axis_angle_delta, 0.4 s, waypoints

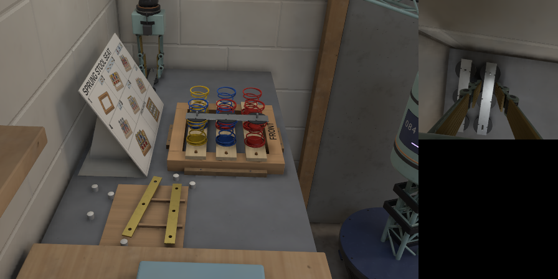R 913 -621 881, 0 0 -100, -96 30 0, 43. Base. Camera 1137 931 1575, -24 -80 -55, -96 28 2

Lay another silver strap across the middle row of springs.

position: 0.0 0.0 0.0; gripper: 0.3
base: 0.0 0.0 0.0
